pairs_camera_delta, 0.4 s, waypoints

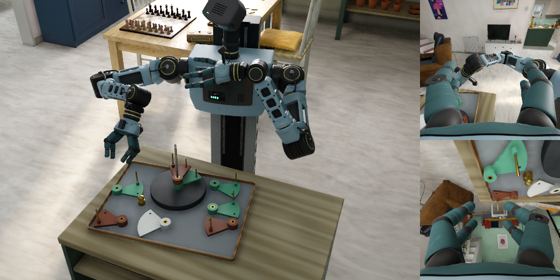R -313 57 1527, -30 95 -9, 90 25 -35, 48, tips 19 -32 131, 19 32 131, -19 32 131, -19 -32 131. L -58 -230 1517, -96 -2 26, 23 -56 80, 112, tips 19 66 131, 19 -66 131, -19 -66 131, -19 66 131. Base. Camera 1889, -1 -81 -59

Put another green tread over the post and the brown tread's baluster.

R: position x=-17 y=+51 z=-8 rotation rx=+0.0 ry=+0.1 rz=+0.1 index index_x=+0 index_y=+0 index_z=+0 middle middle_x=+0 middle_y=-1 middle_z=+0 ring ring_x=+0 ring_y=+0 ring_z=+0 | L: position x=+0 y=+0 z=+0 rotation rx=+0.0 ry=+0.0 rz=+0.1
